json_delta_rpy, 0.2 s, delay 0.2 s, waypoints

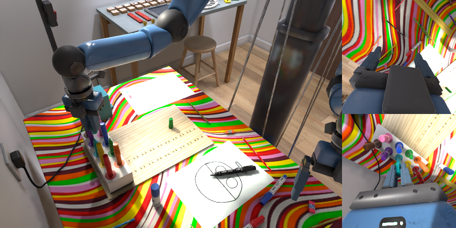R 654 -310 186, -5 -2 -100, -47 88 1, 15. L 507 281 234, 34 9 -94, 26 -97 0, 94. Base. Camera 905 205 711, -57 -47 -67, -64 77 0

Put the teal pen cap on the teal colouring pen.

{"right": {"position": {"x": 10.2, "y": 3.4, "z": -12.0}, "rotation": {"roll": -0.1, "pitch": -0.2, "yaw": 0.0}, "grip": 0.06}, "left": {"position": {"x": -0.3, "y": -0.4, "z": -0.8}}, "base": {"forward": -0.1, "left": 0.1, "turn_left": 0.0}}
